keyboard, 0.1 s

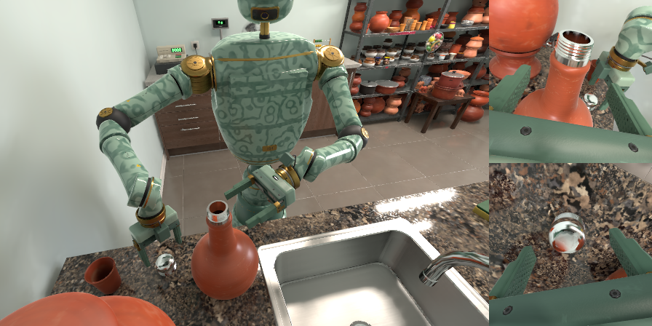R -245 582 374, 0 100 -9, 68 7 73, 89. L -21 406 368, -84 20 -50, -51 0 86, 92. Camera 655, -2 60 80, 100 3 0

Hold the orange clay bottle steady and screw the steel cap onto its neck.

R> f14 s4 i2 x7 L> a11 f10 s9 x6
